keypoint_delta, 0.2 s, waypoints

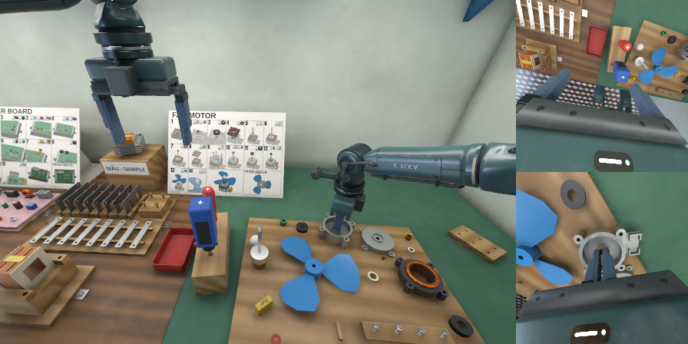R 221 445 429, 1 100 1, 46 -1 89, 4. L -183 149 351, 0 100 0, 100 0 -5, 110. Base. Camera 496, 0 54 84, 100 0 0

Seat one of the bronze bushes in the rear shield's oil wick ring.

R500508501498500494502500502 L501501504500500500500499500 B499500500
